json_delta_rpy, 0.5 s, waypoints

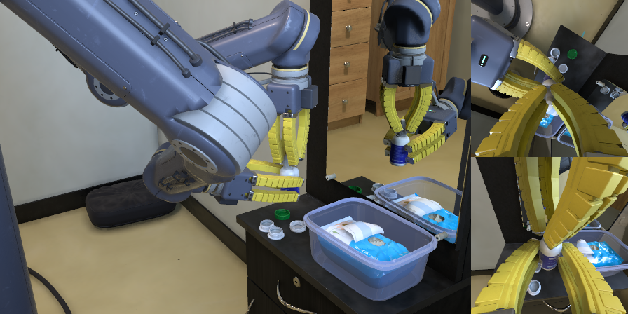R 568 -29 126, 96 6 -29, 6 -100 0, 32. L 564 -29 175, 0 -1 -100, 70 71 -1, 4. Camera 199 -868 568, 27 88 -39, 95 -31 -3

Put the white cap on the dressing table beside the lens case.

{"right": {"position": {"x": -0.4, "y": -0.9, "z": 0.9}, "rotation": {"roll": 0.1, "pitch": -0.1, "yaw": 0.0}, "grip": 0.00}, "left": {"position": {"x": 0.0, "y": 0.0, "z": 4.0}, "rotation": {"roll": 0.1, "pitch": -0.1, "yaw": 8.0}, "grip": 0.00}}
